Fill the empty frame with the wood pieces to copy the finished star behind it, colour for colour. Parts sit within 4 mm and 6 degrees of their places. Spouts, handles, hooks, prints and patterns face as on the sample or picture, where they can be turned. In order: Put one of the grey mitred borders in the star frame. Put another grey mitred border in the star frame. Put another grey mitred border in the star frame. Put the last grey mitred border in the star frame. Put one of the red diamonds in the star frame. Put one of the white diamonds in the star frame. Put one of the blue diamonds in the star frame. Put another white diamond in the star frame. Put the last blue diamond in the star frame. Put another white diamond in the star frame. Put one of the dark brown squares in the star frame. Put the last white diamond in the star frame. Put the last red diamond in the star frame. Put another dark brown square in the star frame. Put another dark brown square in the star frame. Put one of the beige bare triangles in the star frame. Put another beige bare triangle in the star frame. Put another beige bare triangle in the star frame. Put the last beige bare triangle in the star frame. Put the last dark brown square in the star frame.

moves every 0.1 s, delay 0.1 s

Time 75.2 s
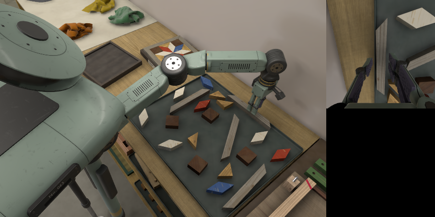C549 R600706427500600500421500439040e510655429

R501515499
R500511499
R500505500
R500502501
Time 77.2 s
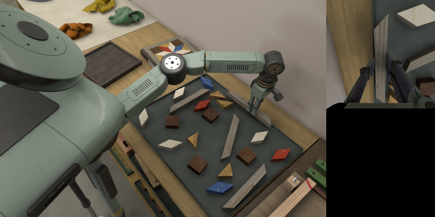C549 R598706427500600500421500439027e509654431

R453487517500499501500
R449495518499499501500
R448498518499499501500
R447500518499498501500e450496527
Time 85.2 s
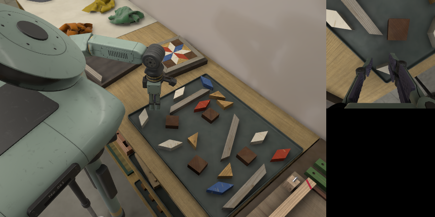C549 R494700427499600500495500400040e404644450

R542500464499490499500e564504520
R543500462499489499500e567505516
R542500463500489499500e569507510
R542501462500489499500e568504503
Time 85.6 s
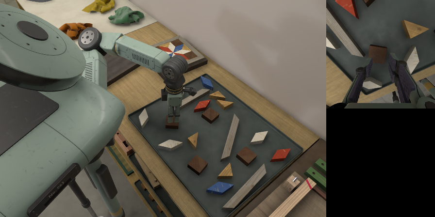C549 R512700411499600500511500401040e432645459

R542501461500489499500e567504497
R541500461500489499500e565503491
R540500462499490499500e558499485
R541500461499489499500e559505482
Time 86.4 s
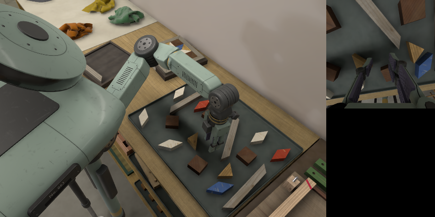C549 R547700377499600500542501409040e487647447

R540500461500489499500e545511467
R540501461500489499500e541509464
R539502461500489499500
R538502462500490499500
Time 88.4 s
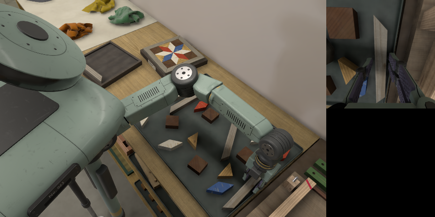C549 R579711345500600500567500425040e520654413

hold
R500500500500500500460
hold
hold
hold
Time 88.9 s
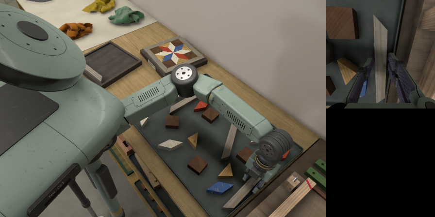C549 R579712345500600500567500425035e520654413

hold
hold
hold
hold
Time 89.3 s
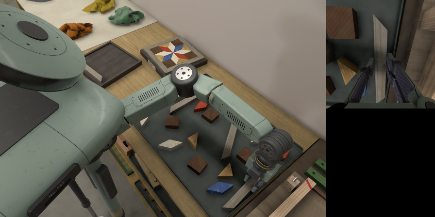C549 R579712345500600500567500425027e520654413

hold
hold
R500491500
R498480501
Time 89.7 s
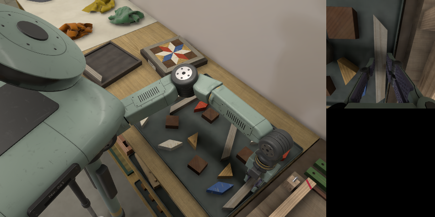C549 R579712345500600500567500425027e520654413

R492469508
R485464517
R476471529
R467482538
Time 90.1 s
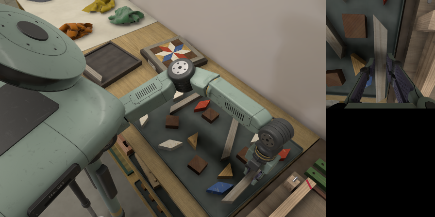C549 R575700348500600500567500425027e517648416

R462492543500499501500e466497544
R462497544
R462499543
R462500542500499501500
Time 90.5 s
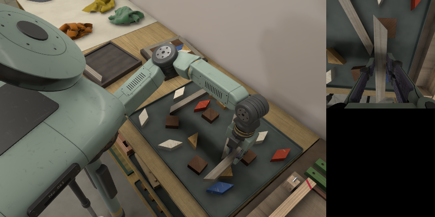C549 R561695365501600500567500426027e502645434

R462500543
R462500544
R462500543e453510529
R462500543
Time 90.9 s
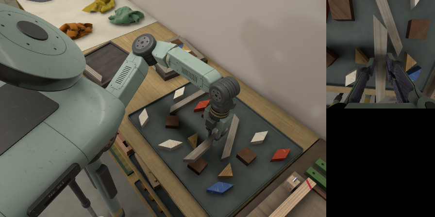C549 R544695384501600500568499426027e483646449

R463500543500499501500
R462500543
R462500543
R462500544e440508510
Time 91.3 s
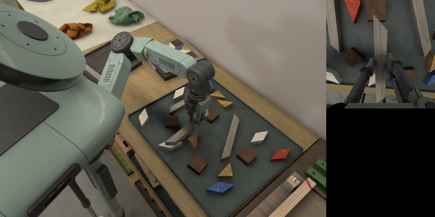C549 R528695402501600500568500427027e460651459

R463500543500499501500e439502503
R463500542e440503499
R463500543e439498492
R462500544e440498488
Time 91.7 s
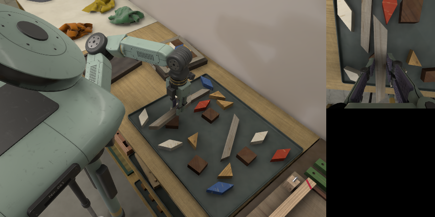C549 R512695421500600500569500427027e434653462

R462500543e443496483
R463500542e449500482
R462500543501499501500e453498479
R462499543e458497478
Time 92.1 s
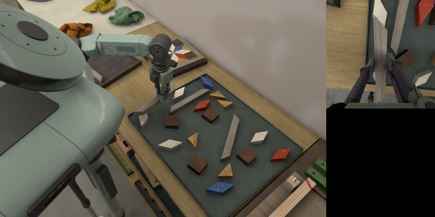C549 R496695439500600500569500427027e409653455

R463499543e465503481
R462500544500499500500e467501479
R463500543e472495478
R463499543e477499482
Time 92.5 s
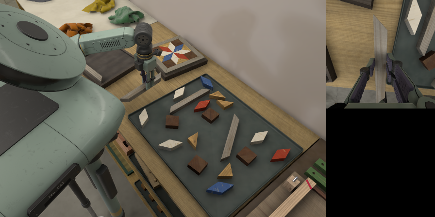C549 R480695458500600500570500428027e392654446

R463499542e483504487
R463500543e486494485
R463500543501499501500e489491486
R463499542
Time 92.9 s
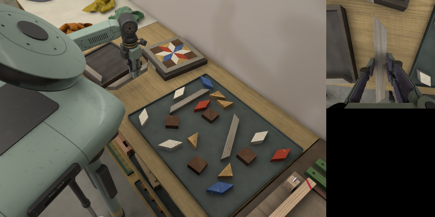C549 R463695477500600499570499429027e383653439

R463500543
R463500544
R462500544501499500500
R463500543
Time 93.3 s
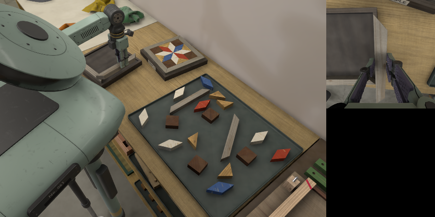C549 R447695495500600499571500429027e381654437

R464500543
R464500544
R464500544
R463501544500499501500
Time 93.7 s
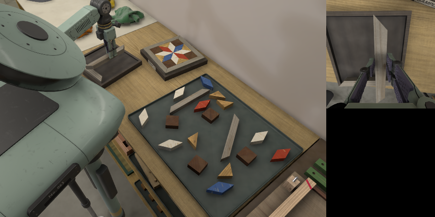C549 R431695513500600500571499430027e383655440

R465502543
R466503542
R470507536
R476510530
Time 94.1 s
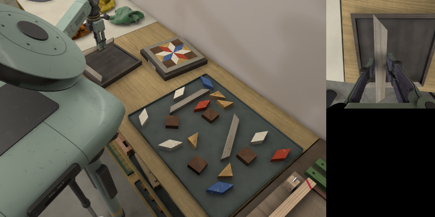C549 R415696532501600499572499430027e392656447

R487512519
R495512511
R500508505
R501503501501499500500
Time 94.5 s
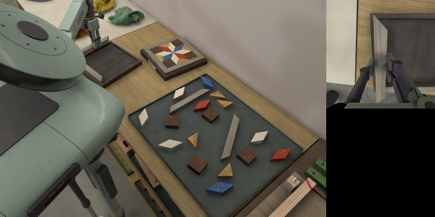C549 R407700540500600499572500430027e400659453

hold
R501499500500500500500
hold
hold
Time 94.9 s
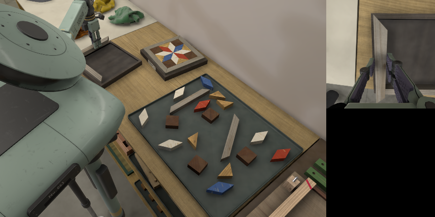C549 R407701541500600500572500431027e399659453

R501500500
R501501500
R501502500
R500502500
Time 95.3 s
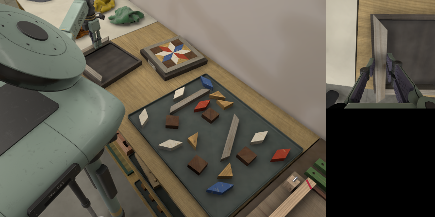C549 R408701541500600500572500431027e400659453

R500504500
R500507500
R500511500
R500513500
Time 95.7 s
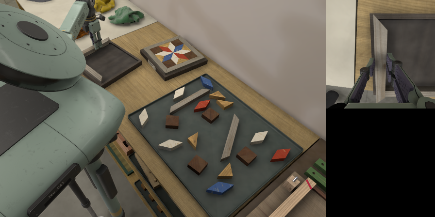C549 R408703541500600500572500431027e399660453

R500511500
R500507500
R500504500
R500503500
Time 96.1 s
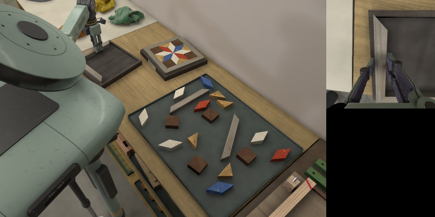C549 R408708541500600500572500431027e398662452

hold
hold
hold
R500500500500500500510
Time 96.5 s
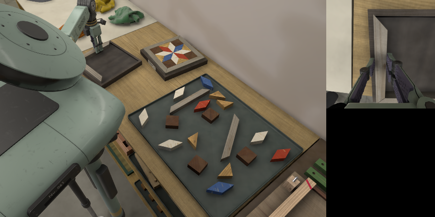C549 R408709541500600500572500431027e397663452

R500500500500500500506
hold
hold
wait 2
R500490500
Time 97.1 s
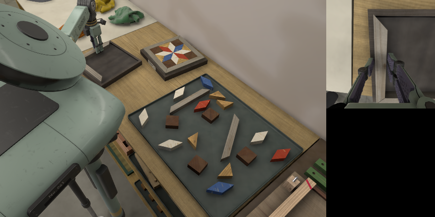C549 R408709541500600500572500431033e397663452

R503481498500500500507
R516478487
R530483475500499500500
R538489467500497500500
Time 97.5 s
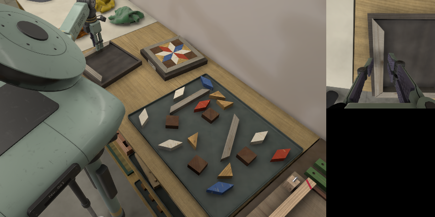C549 R411703539500600500572500431038e397660451

R542495463500497500500
R544499462499497499500
R544500463499497499500
R544500462499497499500
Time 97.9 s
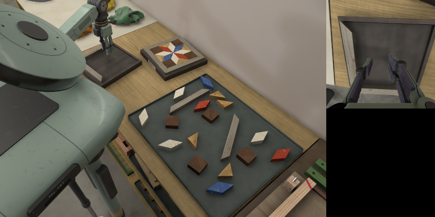C549 R428700524499600501575501434040e388657445

R543500463499497499500e497500498
R544500463499497499500
R545501462499497500500
R545500462499497500500
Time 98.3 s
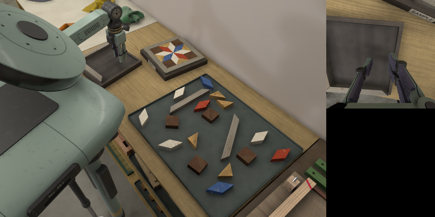C549 R446700508500600501577501437040e386656443

R544500463499497499500
R545500463499497499500
R544501463499497499500
R543500463499497499500
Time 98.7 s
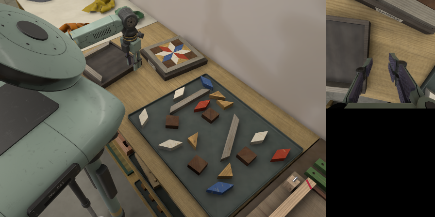C549 R465700492499600501580501440040e390654445

R543500464499497499500
R544500463499497500500
R544500463500497500500
R544500463500497499500
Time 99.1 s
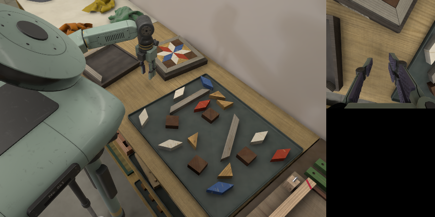C549 R484700476499600500583501444040e398650449

R544500463499497499500
R543500463499497500500e536493512
R543500464e539504516
R544500463500498499500e543509517
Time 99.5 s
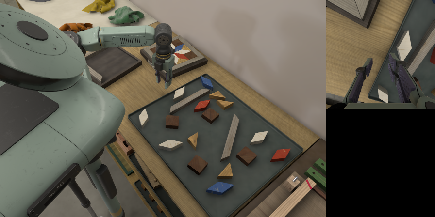C549 R502700460499600500585501448040e413645454

R545501463500497499500e545502512
R543501464500497500500e546495506
R543500463499497500500e549501506
R543499464499497499500e551508505
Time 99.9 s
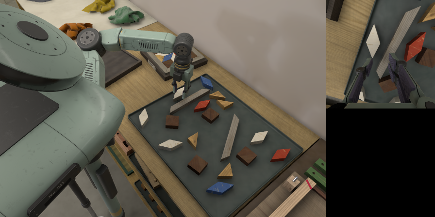C549 R521700444499600501587501451040e433646459

R543501464500497499500e552504500
R543501464500497499500e551497494
R543500463500497499500e550495490
R544500462
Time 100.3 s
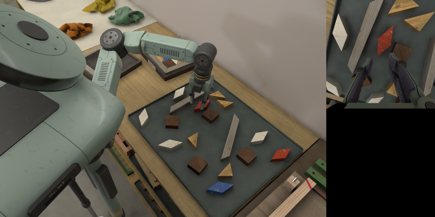C549 R539700428499600500589501455040e455646459

R543500464500498500500
R543501464500497499500e550506483
R541502465500497499500e549514483
R535505470500498499500e541513483
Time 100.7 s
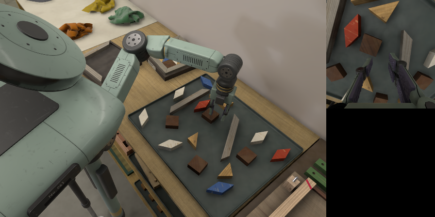C549 R558700412499600500591501459040e478646451

R530507475500498499500
R519509484
R510510492
R504507498
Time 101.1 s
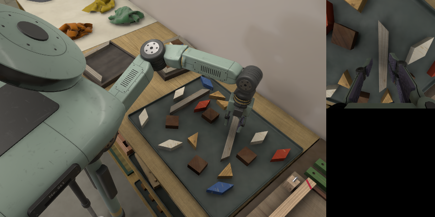C549 R571703401499600500592501461040e493650444

hold
hold
hold
R500506500500499500500
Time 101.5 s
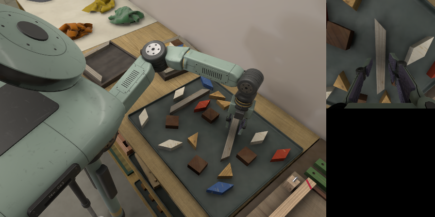C549 R572705400500600500592500461040e493651444

R500511500
R500515500
R500515500
R499511500
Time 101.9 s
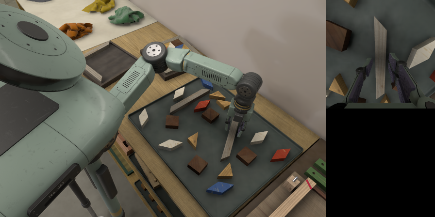C549 R572710400500600500593500462040e494652445

R500506500
hold
hold
R500500500500500500460
hold
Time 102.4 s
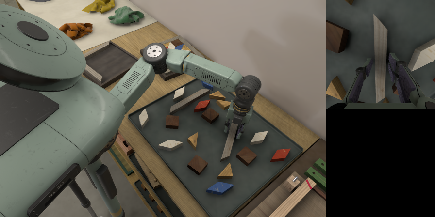C549 R572712400500600500593500462040e494654445

hold
hold
hold
hold
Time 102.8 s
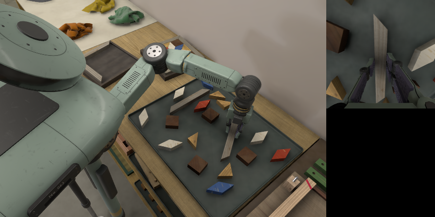C549 R572712400500600500593500462027e494654445

hold
hold
hold
hold
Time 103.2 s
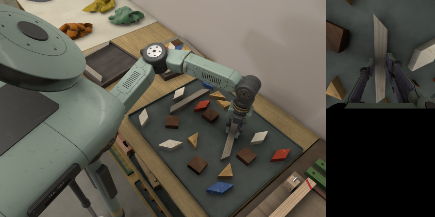C549 R572712400500600500593500462027e494654445

R500491500
R499480501
R493469507500503500500
R485465515500507500500
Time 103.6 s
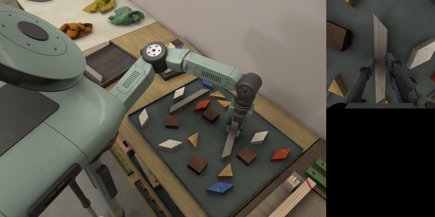C549 R572708401500600500593500462027e493652445

R475470527500511500500
R467482535500514501500
R462492540499517501500
R462497540499517501500e457510523
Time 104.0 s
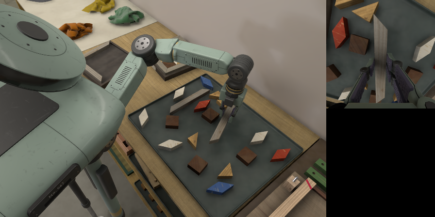C549 R562696411500600501586500449027e481647450

R461499541500517501500e456511520
R461500541500517501500e456512517
R461500541500518500500
R462500541500517500500
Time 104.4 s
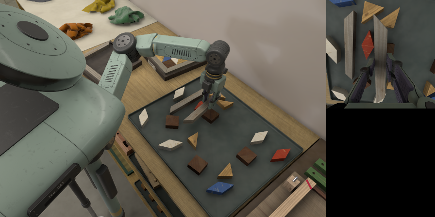C549 R545695429500600500570500428027e462652459

R462500541501517501500e453498504
R461500541501517501500e454496501
R462499539500517501500e457502500
R462500540500517501500e457497496
